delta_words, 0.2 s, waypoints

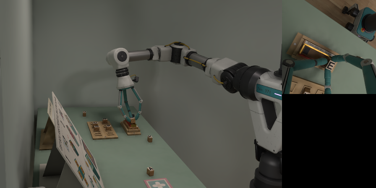R -3 466 1287, 28 95 -12, 27 -20 -94, 16, tips 0 -11 197, 15 5 199, -16 5 199. Base. Camera 1331, 2 26 97, 100 -8 0

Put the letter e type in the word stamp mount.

R left 1 down 4 near 2 tipaway 0 close 15t500500501i490498497m510498497 B500500500
